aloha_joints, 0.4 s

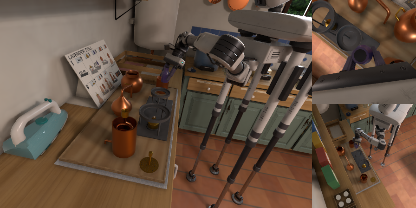R joints -32 115 75 137 88 97 -121, 573 -183 170, 49 13 -86, 26 -96 1, 43. Torso joints 668. Base. Camera 1006 590 524, -39 -76 -52, -91 39 11
[-0.562, 2.015, 1.308, 2.383, 1.538, 1.693, -2.117, 0.39, 0.668, 0.000, 0.000, 0.000]

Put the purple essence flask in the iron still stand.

[-0.453, 1.900, 1.499, 2.427, 1.698, 1.710, -2.276, 0.30, 0.669, 0.000, 0.000, 0.000]
